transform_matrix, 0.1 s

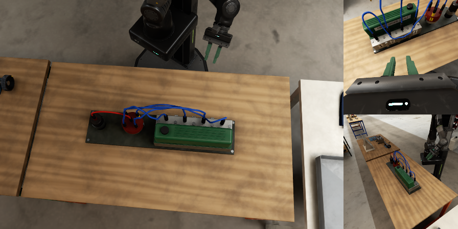R 164 376 258, 67 15 -73, 21 -98 -1, 28. Base. Camera 759 653 1434, -24 -21 -95, -59 81 -4
matrix: 0.711 0.211 0.671 0.164 0.148 -0.977 0.150 0.376 0.688 -0.007 -0.726 0.258; gripper: 0.028
base: 0.000 0.000 0.000

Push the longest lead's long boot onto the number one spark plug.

matrix: 0.704 0.211 0.679 0.166 0.151 -0.978 0.147 0.365 0.694 -0.001 -0.720 0.264
